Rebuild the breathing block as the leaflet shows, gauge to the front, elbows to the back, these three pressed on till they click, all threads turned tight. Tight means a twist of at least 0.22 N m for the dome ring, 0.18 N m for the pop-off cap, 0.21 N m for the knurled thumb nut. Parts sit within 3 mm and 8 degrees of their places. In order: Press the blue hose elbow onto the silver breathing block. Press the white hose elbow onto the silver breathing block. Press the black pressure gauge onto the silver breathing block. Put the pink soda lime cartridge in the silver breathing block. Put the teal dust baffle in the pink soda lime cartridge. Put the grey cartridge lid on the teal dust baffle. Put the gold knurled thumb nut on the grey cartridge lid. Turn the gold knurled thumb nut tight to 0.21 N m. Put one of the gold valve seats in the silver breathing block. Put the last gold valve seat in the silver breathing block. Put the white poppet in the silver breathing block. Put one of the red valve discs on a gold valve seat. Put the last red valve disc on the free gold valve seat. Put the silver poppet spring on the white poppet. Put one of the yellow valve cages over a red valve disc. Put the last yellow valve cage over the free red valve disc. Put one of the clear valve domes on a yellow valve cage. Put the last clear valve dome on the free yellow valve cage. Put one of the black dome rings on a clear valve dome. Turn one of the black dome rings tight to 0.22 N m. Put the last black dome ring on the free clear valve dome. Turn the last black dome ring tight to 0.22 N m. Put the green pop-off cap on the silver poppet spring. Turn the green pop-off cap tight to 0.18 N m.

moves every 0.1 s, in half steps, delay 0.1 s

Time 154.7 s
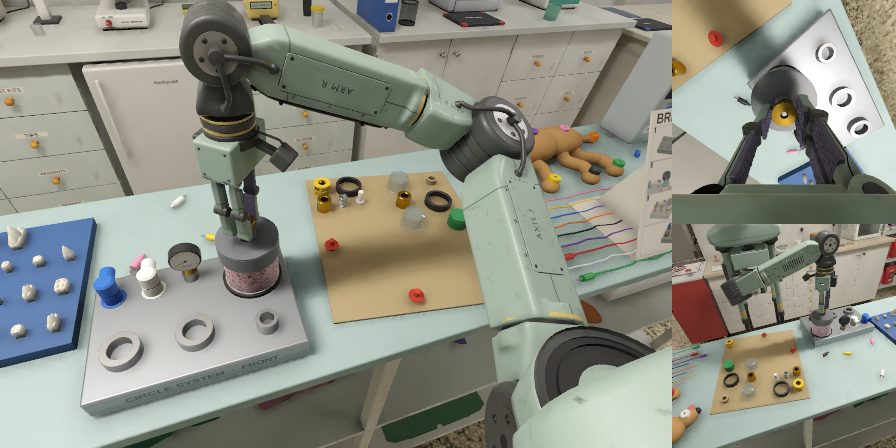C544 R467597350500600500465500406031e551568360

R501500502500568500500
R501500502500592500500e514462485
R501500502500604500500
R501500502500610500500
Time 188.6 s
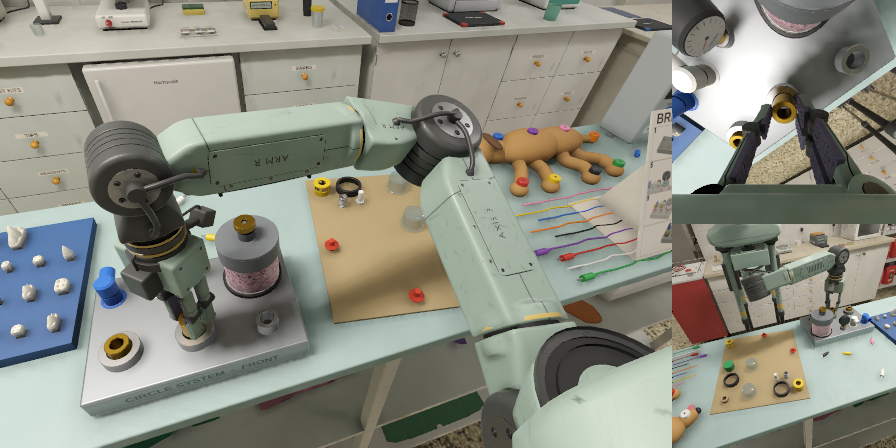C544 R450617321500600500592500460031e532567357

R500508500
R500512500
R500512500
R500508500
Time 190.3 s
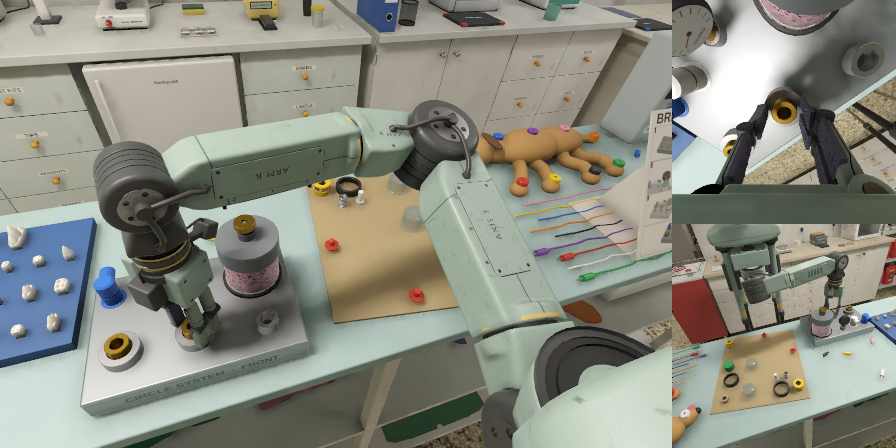C544 R450622321500600500592500460041e532569358

R500466500
R501436502
R501416502e499468487
R508406509e506466487
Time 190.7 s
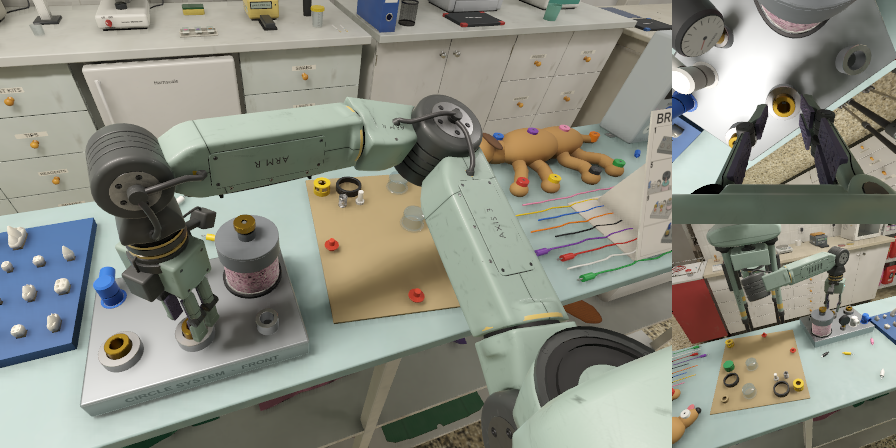C544 R450615321500600500592500460041e532566357

R518410522e517468490
R535424549
R552442569500500500485
R564462586
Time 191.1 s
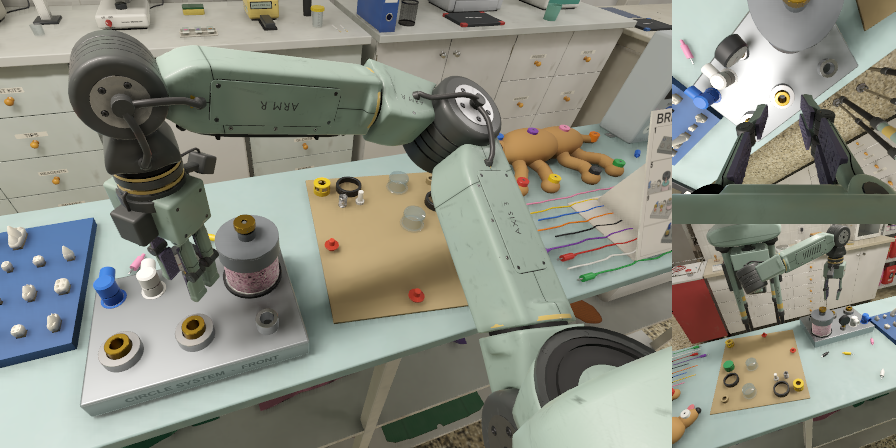C544 R454596326500600500592500460041e536559355

R566476589
R567490591
R570498593e567524512
R570504593
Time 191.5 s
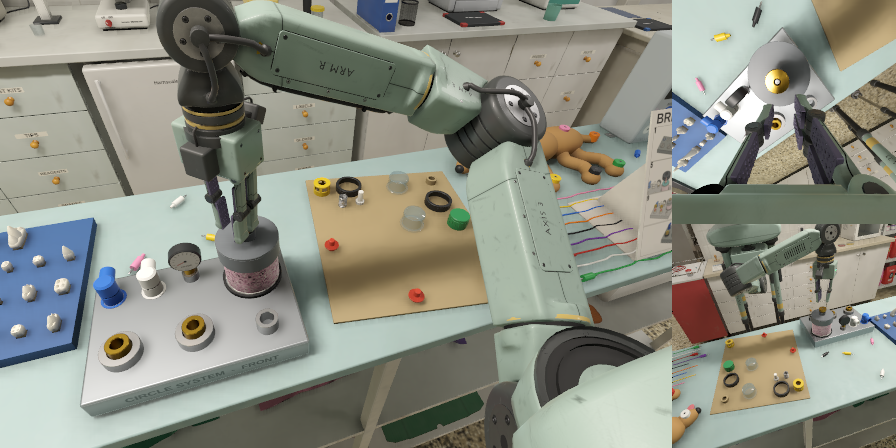C544 R467590344499600500592500460026e552560357

R569510592e569510499
R568514590e570496489
R568518590e562504492
R567524591
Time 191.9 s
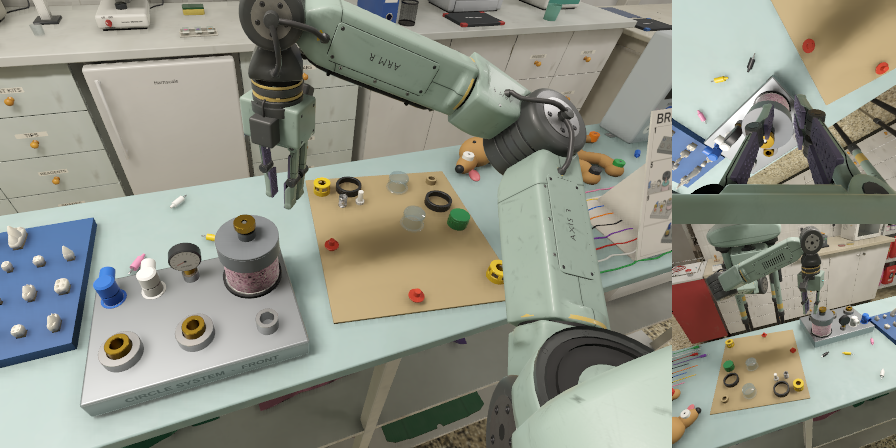C544 R482592364500600499592500460026e567563357

R566528589
R566532586e547504489
R567536588e544502488
R564540586e535512493
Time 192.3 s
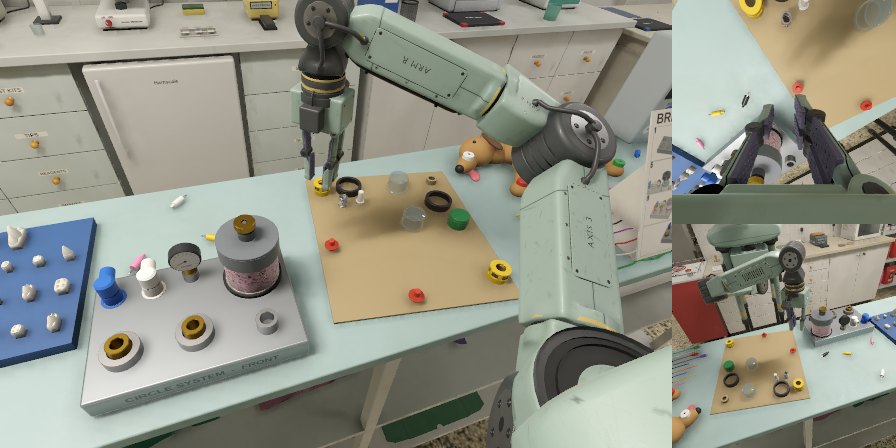C544 R496598382500600499592500460026e577566356

R562546582e528526500
R561556580e527536503
R556562576
R545570562
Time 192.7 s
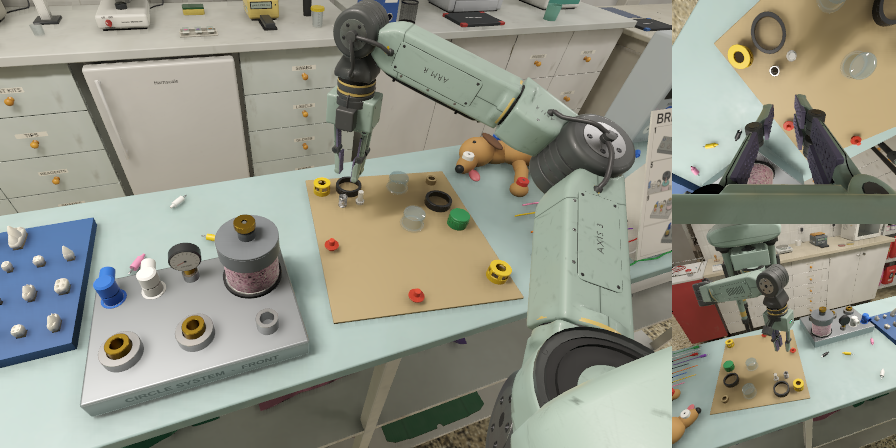C544 R510608400500600499592500460026e584571356

R536574551
R523564531
R510542513
R501520502
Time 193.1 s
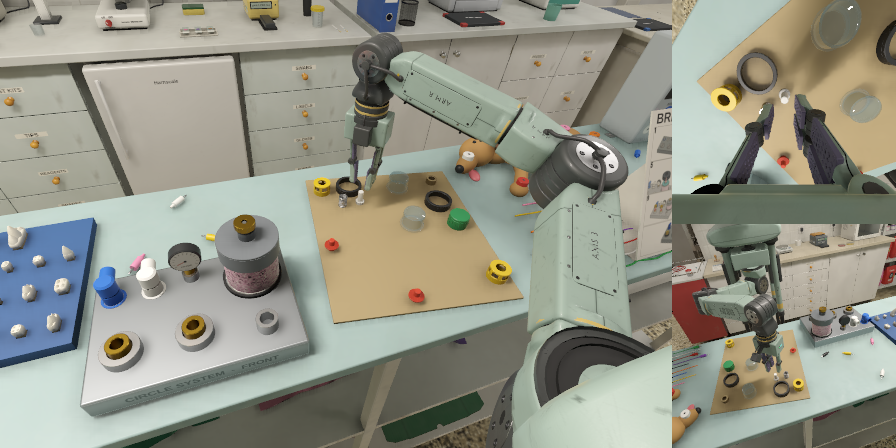C544 R518622411500600499592500460026e587579357

hold
hold
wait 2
R499510498
R499520498
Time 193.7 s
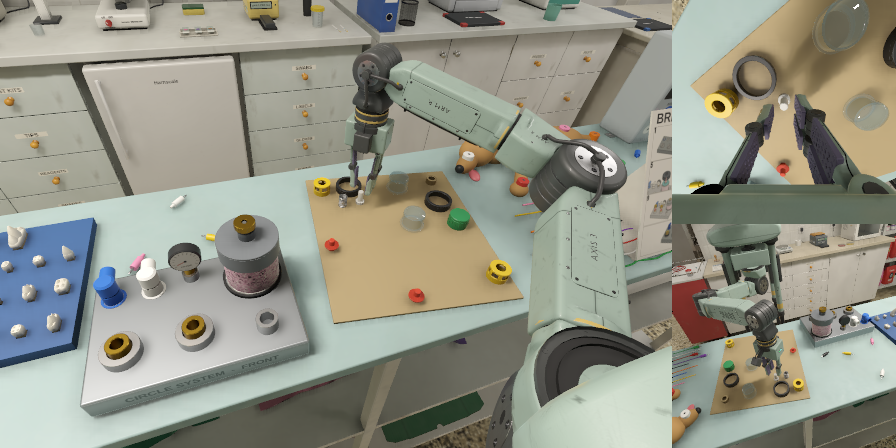C544 R518625411500600500592500460026e588580357

R499526498
R500524500
R500514500
hold
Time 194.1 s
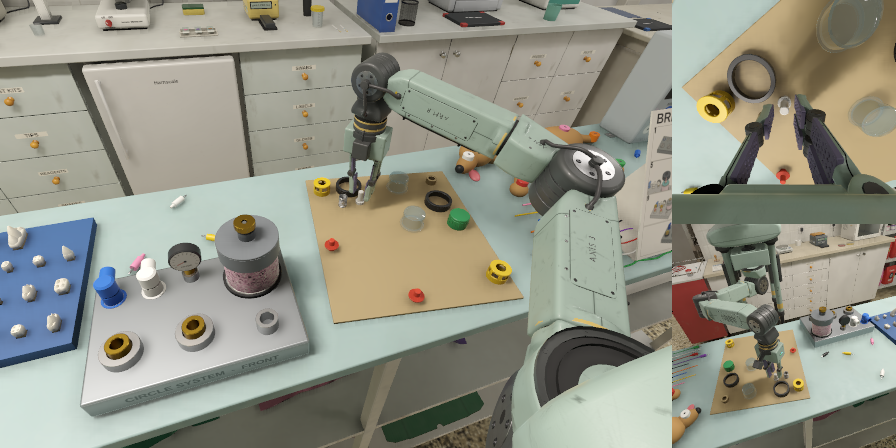C544 R517629411500600500592500460026e588582357

hold
R500500500500500500483
hold
hold
hold
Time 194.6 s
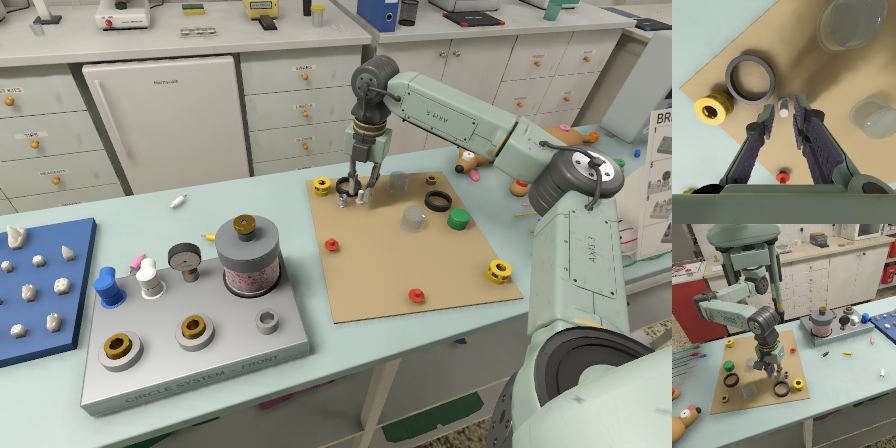C544 R518630411500600500592500460022e589583357

hold
hold
R500500500500500500497
hold
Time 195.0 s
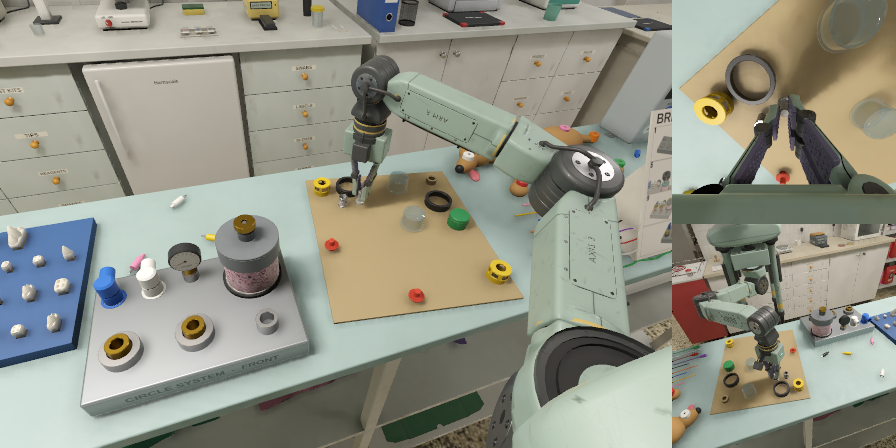C544 R518630411500600500592500460010e589583357

hold
hold
hold
hold
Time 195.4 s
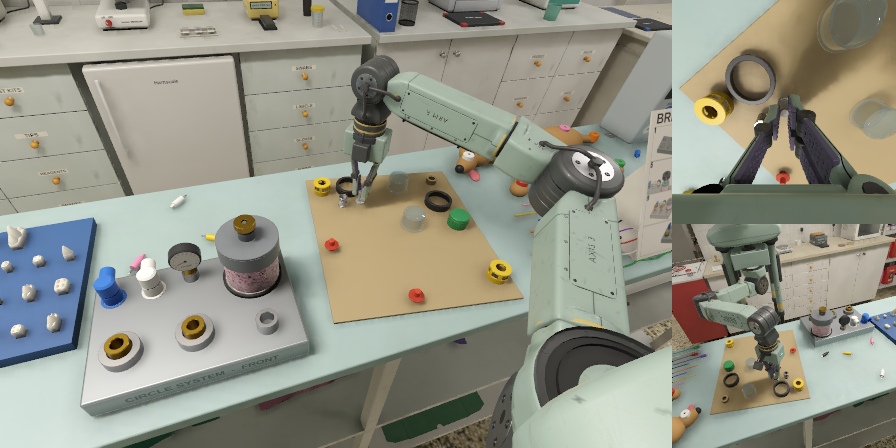C544 R518630411500600500592500460010e588583357

R500488500
R498474497
R494464482
R491460464
R483460438
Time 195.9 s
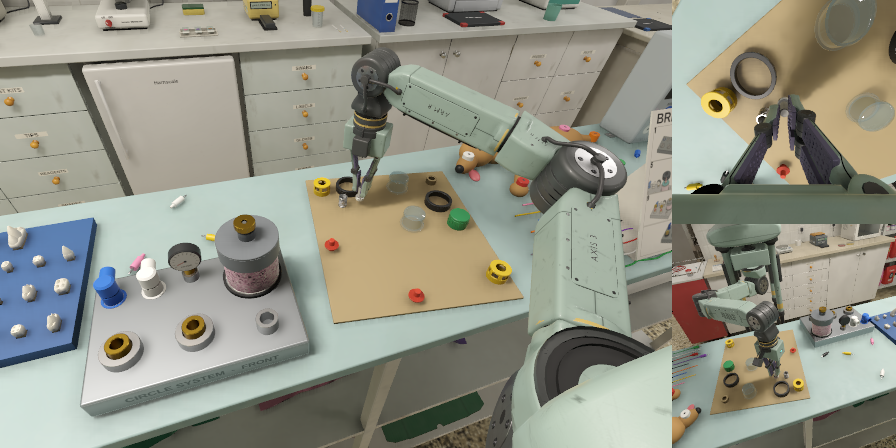C544 R517625410500600500592500460010e588580357

R475460413
R469466402
R466468397
R462474399e500484496
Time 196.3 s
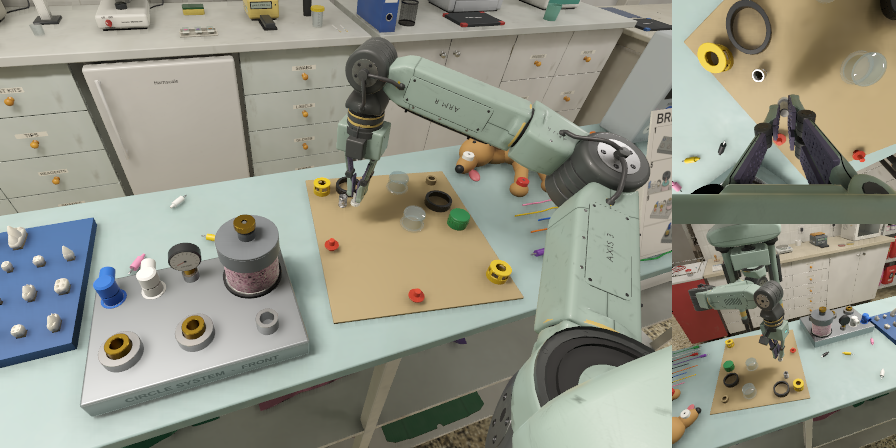C544 R512617394500600500592500460010e591575354

R460478399e493488500
R456480401
R453482400
R453484403
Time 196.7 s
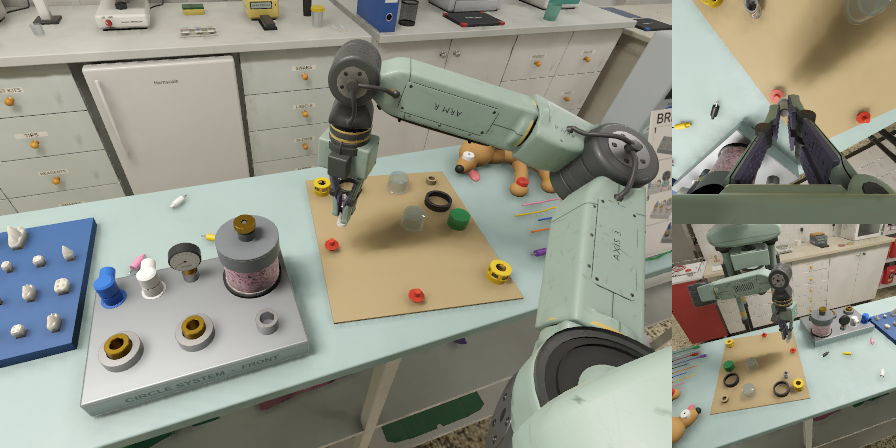C544 R504612372500600501592500460010e590571353

R449486400
R445488402
R442490404
R441494407
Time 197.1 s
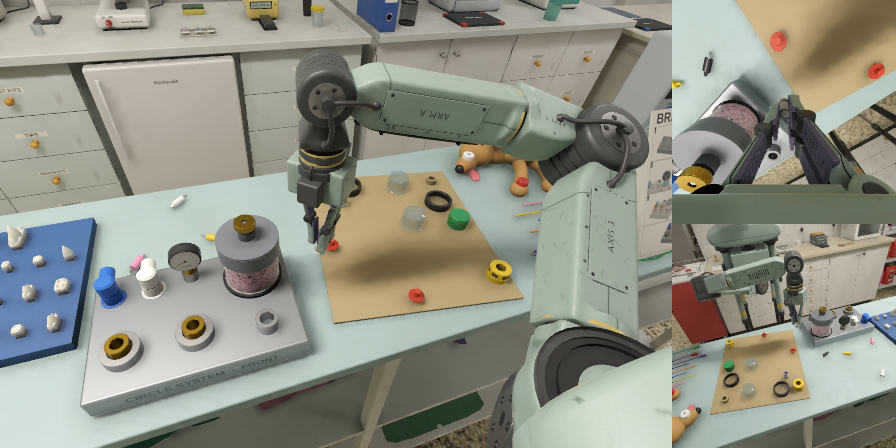C544 R493609352500600501592500460010e582565354

R439500406e425482511
R440506417e419514524
R446514427e420518521
R463520452e449510511
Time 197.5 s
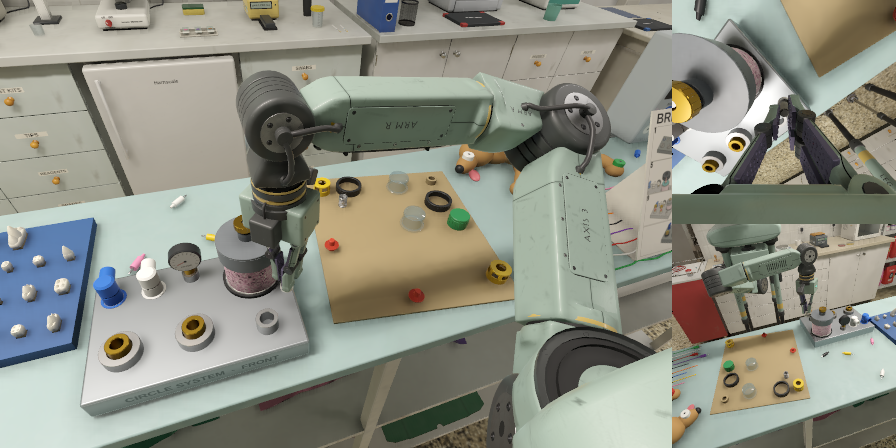C544 R481609333500600501592500460010e567561356

R480520474
R494514490
R499506498
hold
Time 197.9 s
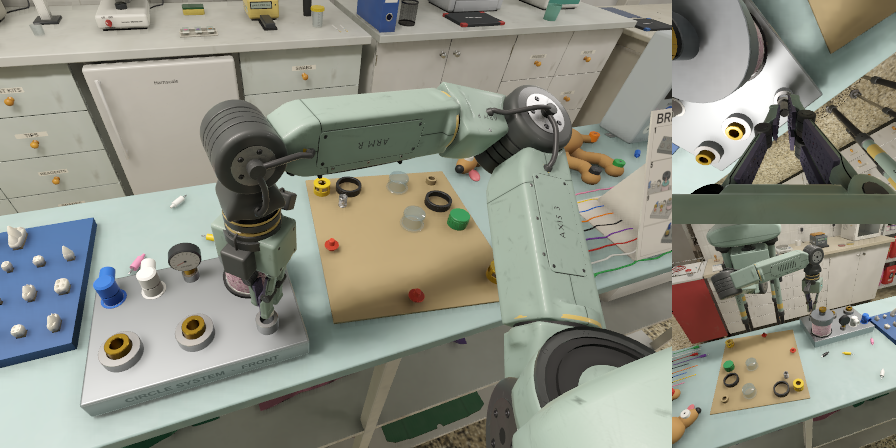C544 R476613326500600500592500460010e560563358

hold
hold
R500502500
R500504500
R498506501
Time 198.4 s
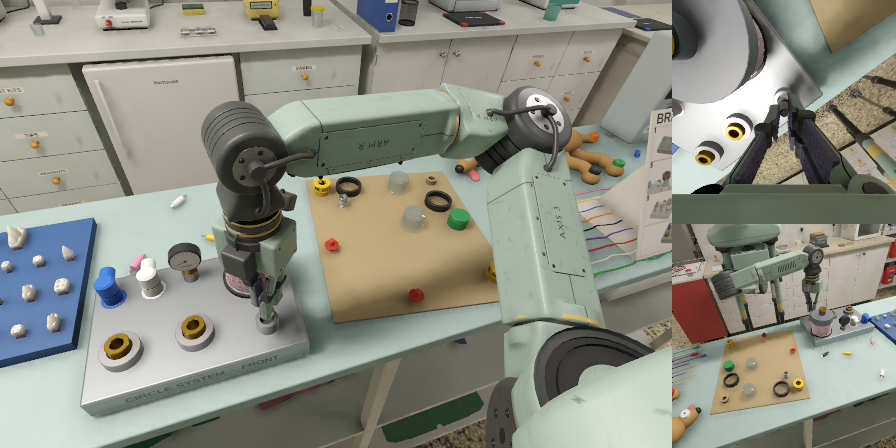C544 R476613326500600500592500460010e560563358

R497508499
R497508499
R500508500
R500508500
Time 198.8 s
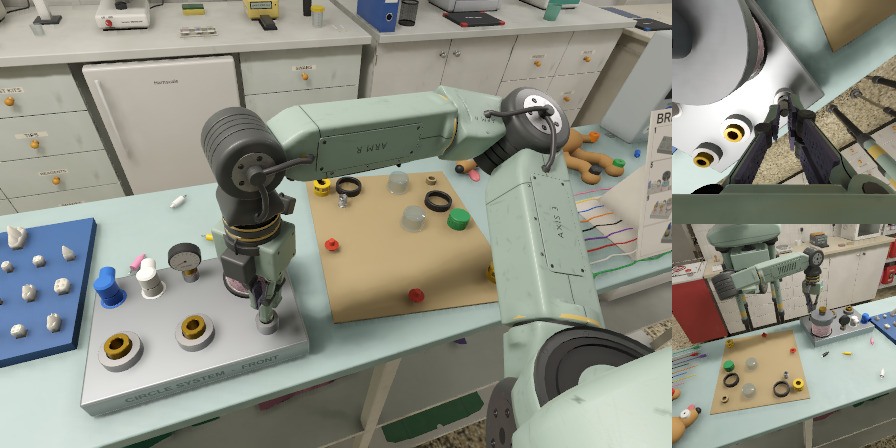C544 R475615326500600500592500460010e559563358

R500510500
R500510500
R500500500
hold
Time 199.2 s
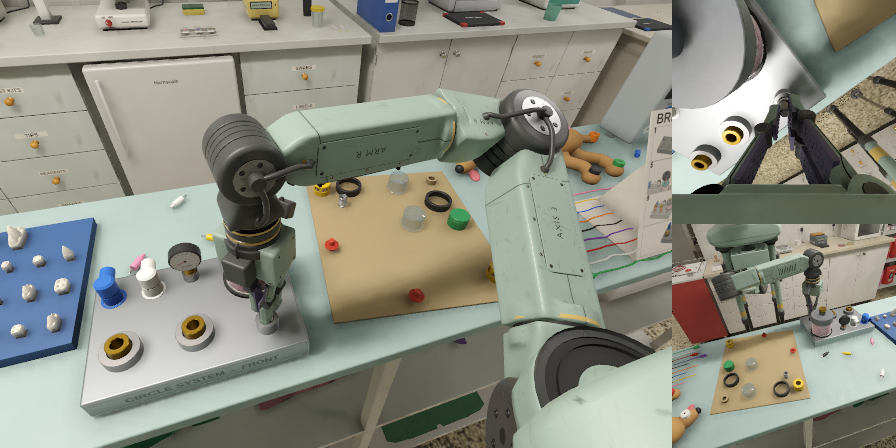C544 R476616326500600500592500460010e559564358

hold
hold
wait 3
R500502500
R500508500
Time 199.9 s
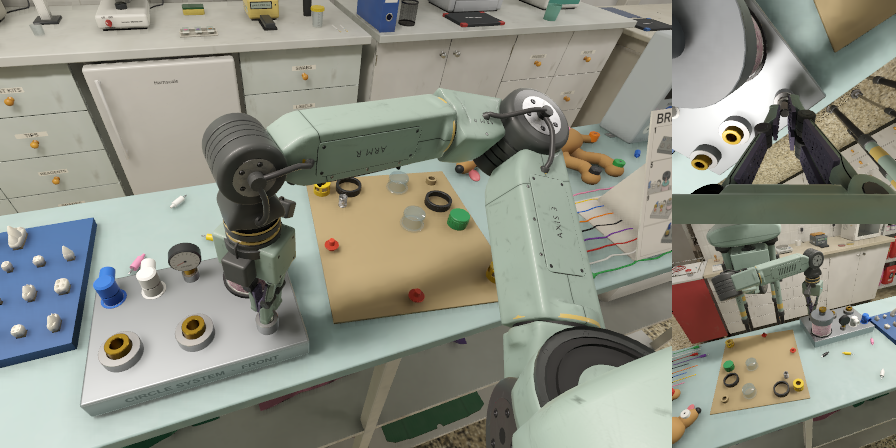C544 R475616326500600500592500460010e559564358

R500510500
R500510500
R500510500
R500510500
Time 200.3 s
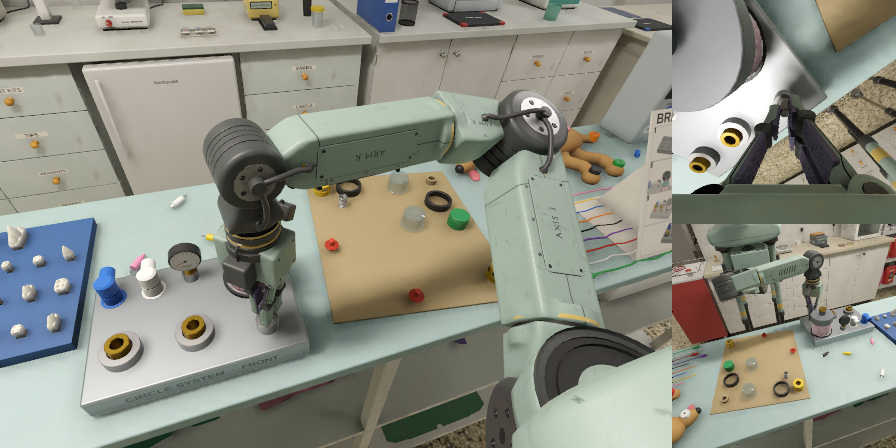C544 R476618326500600500592500460010e559564359

R500510500
R500510500
R500510500
R500510500
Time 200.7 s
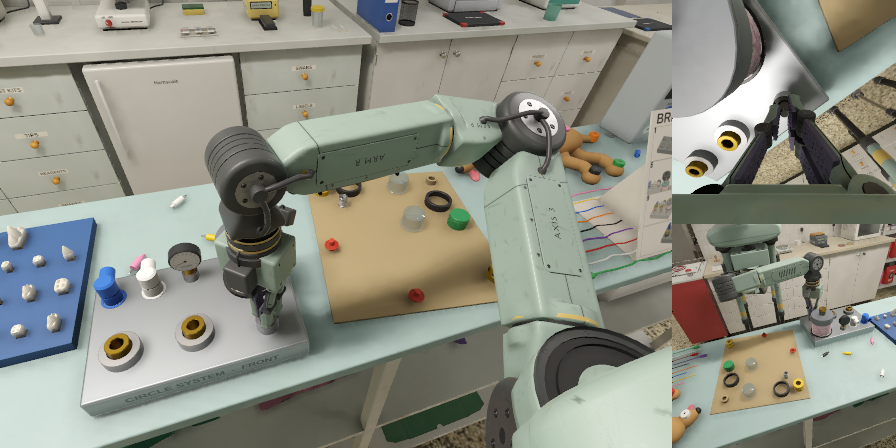C544 R475620326500600500592500460010e560565359

R500508500
hold
hold
R500502500500500500511
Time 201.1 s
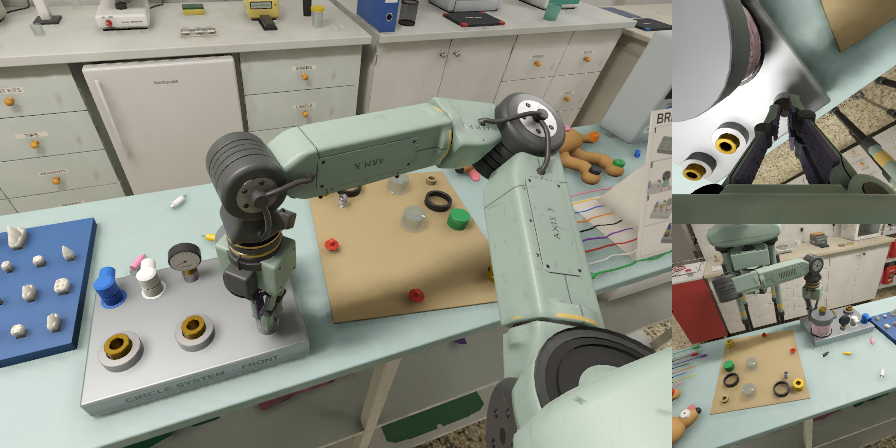C544 R476621326500600500592500460010e559566359

hold
hold
hold
hold
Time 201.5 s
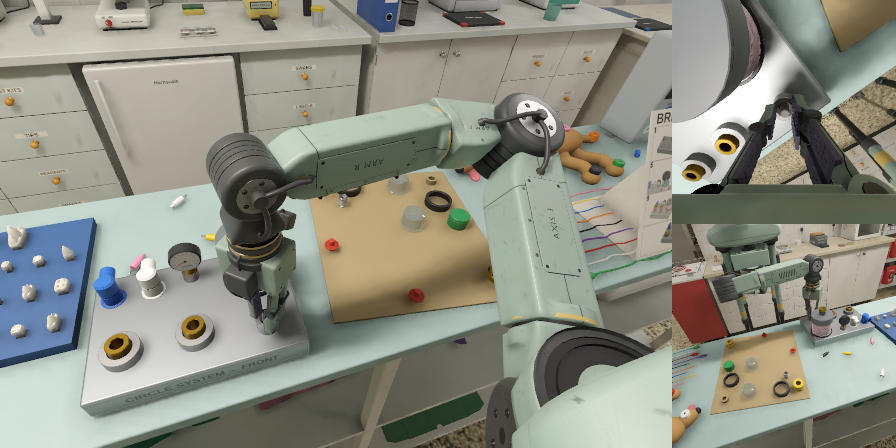C544 R476621326500600500592500460021e559566359

R500500500
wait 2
R500488500
R503474501
R509464504
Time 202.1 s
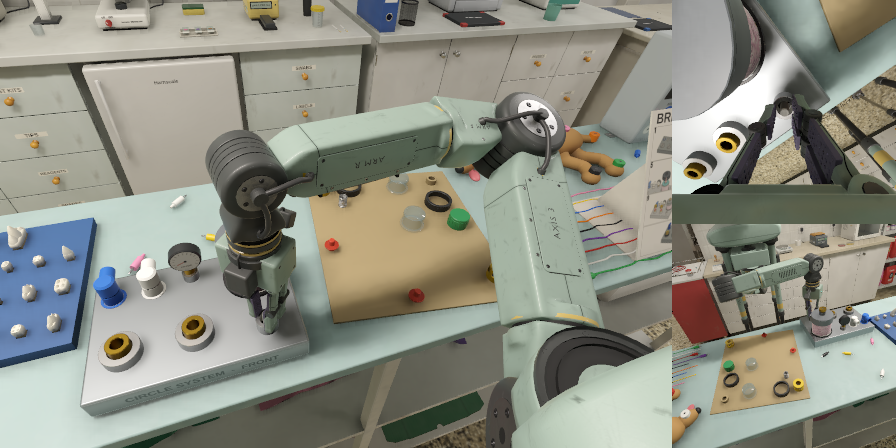C544 R476620326500600500592500460021e560565359

R520462507
R548470516
R577480525500500500505e581514492
R596490530e600528488
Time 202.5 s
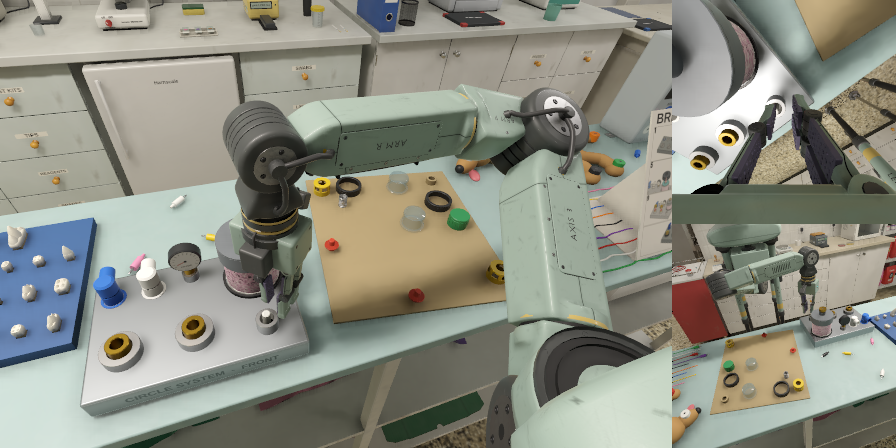C544 R483613328500600500592500460021e565563357

R601500531e607534482
R601508531e605538474
R602512533e607540465
R602518533e615516443
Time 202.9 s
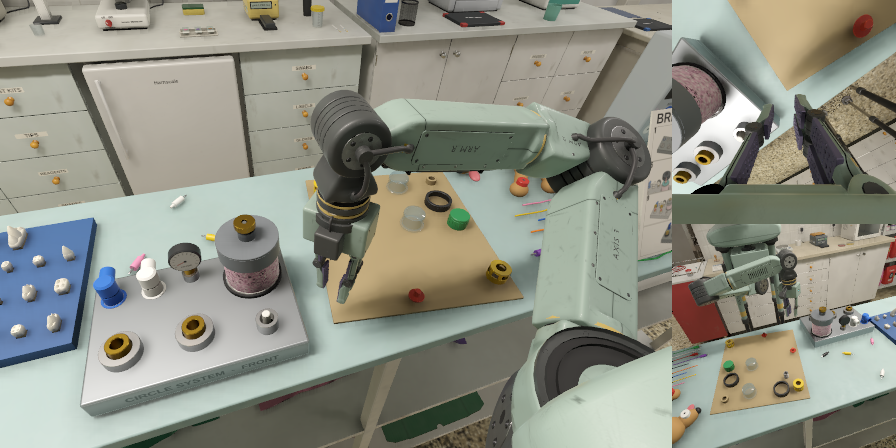C544 R504613334499600500592501460026e588570354

R600522532e610510431
R600526532e606506420
R596530530e594520422
R589536529e581514421
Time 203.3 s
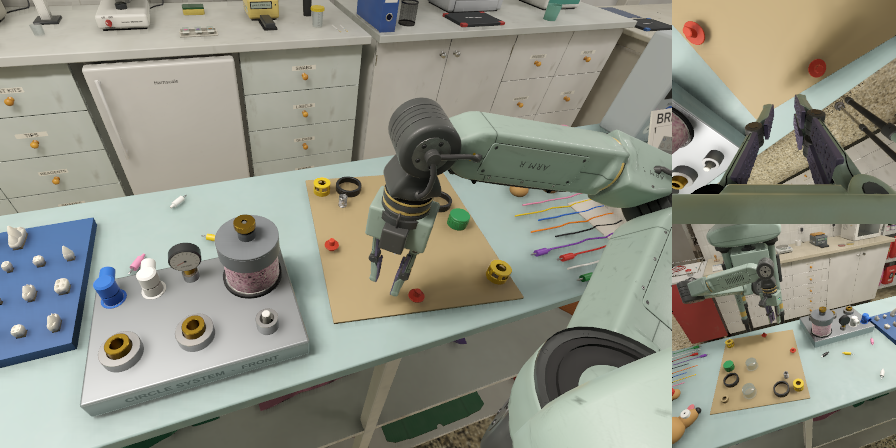C544 R525618341499600500592501460026e611574340

R574540524e563510429
R548538516e539506452
R525528507e517510478
R506516503
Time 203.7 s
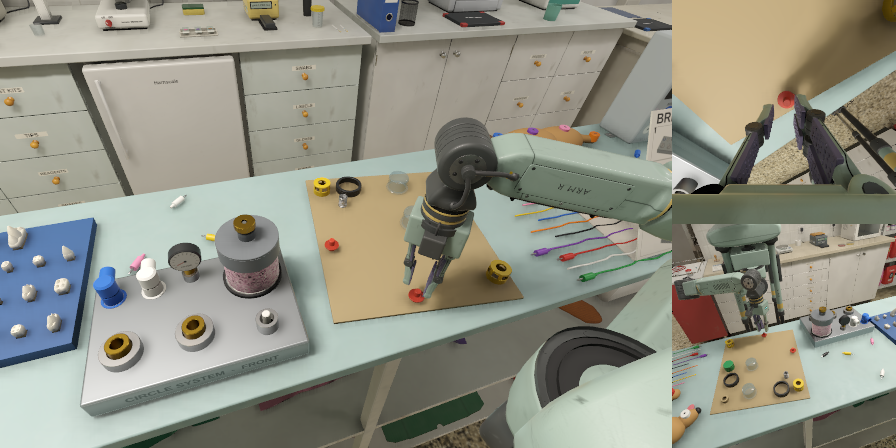C544 R538625346499600500592500460026e626577326

R503506501
hold
hold
hold
R499510498
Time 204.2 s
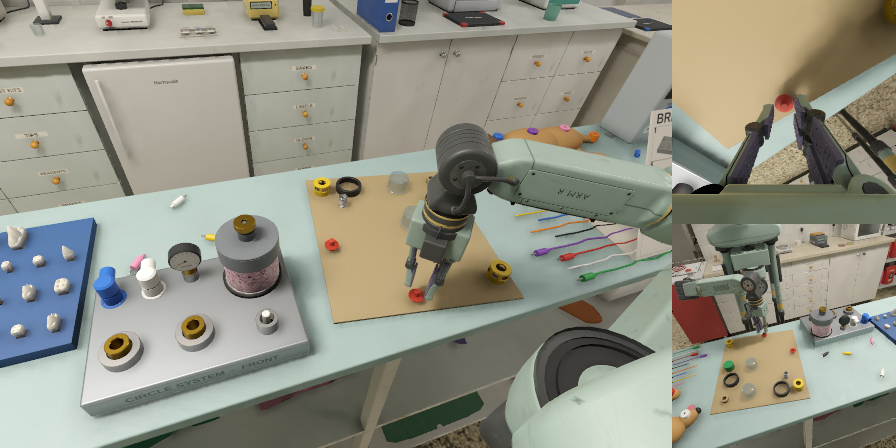C544 R539627346500600500592500460026e626578325

R499520498
R499526498
R499524498
R500514500
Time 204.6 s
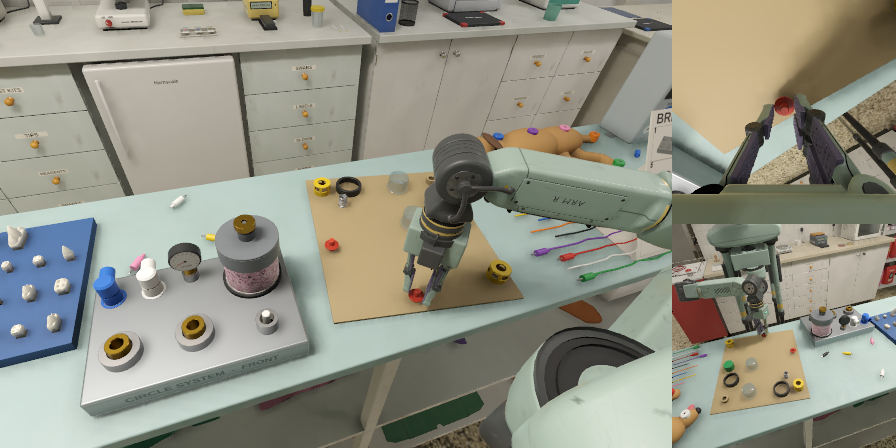C544 R539631345500600500592500460026e627580325

hold
hold
R500500500500500500483
hold
hold
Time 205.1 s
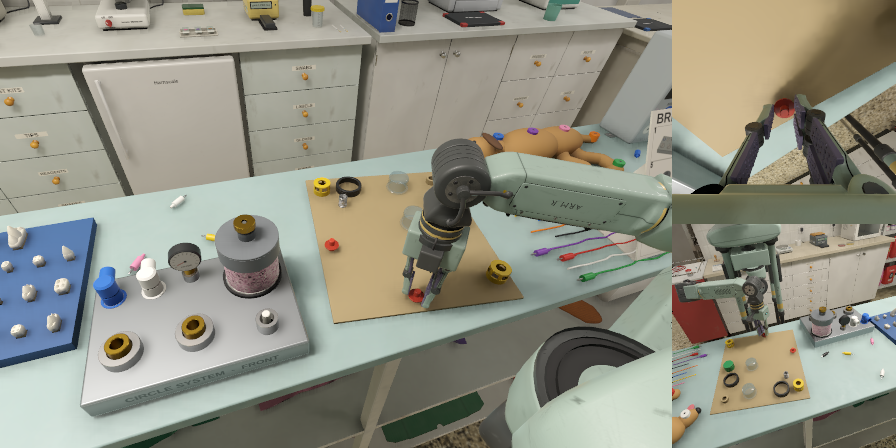C544 R539632345500600500592500460025e627580325

hold
hold
hold
hold
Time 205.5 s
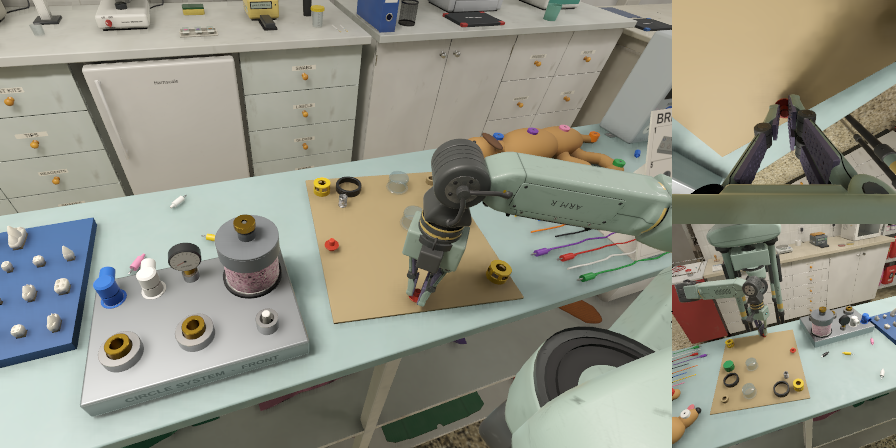C544 R539632345500600500592500460010e627580325

R500500500500500500497
hold
hold
hold
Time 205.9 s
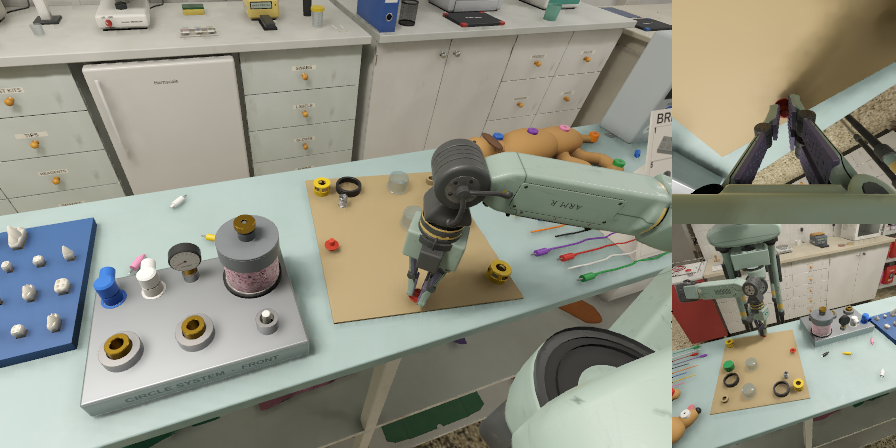C544 R539632345500600500592500460010e627580325

hold
R500488500
R497474499
R483460494
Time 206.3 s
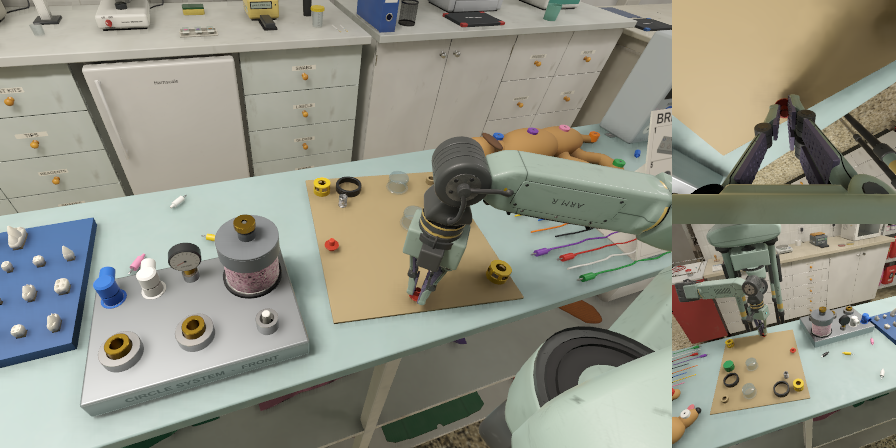C544 R539630345500600500592500460010e627580325

R461454488
R433452481
R414458476e425448562
R402464474e411448566
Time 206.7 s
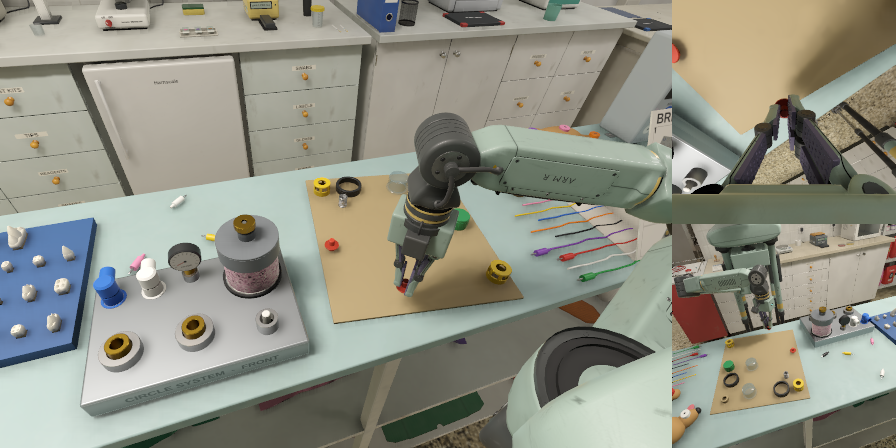C544 R529621342500600500592500460010e620572330

R398470471500500500500e403454563
R398476471e395480570
R400478470e392492565
R395480471e383506566
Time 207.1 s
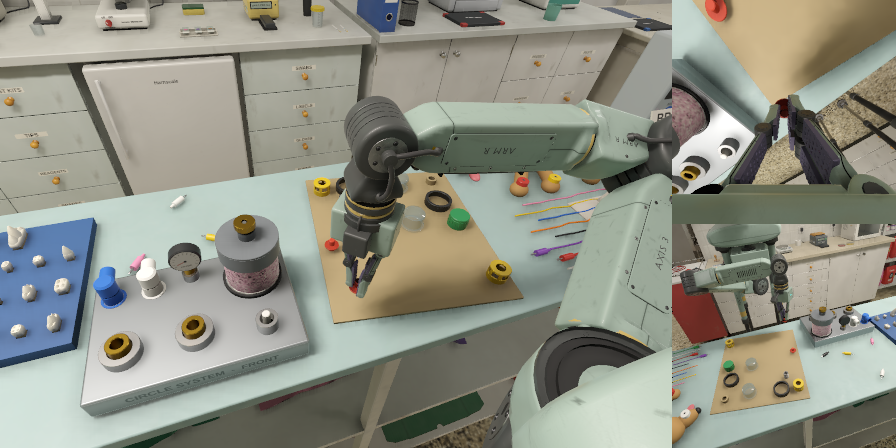C544 R507615336501600500592500460010e600563344

R398484471e385498548
R397486470e384488535
R398486471e381500530
R399488473e385504521
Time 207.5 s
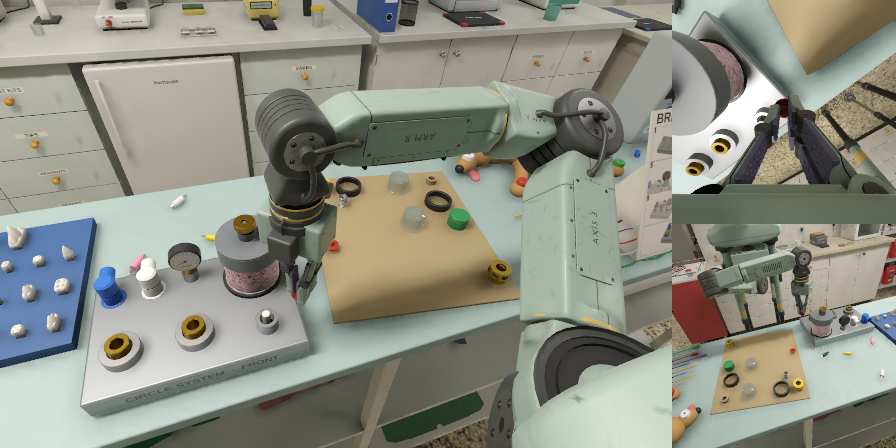C544 R486611330501600500592499460010e574562355

R396490473e388494507
R395490471e390484494
R397492470
R395494471
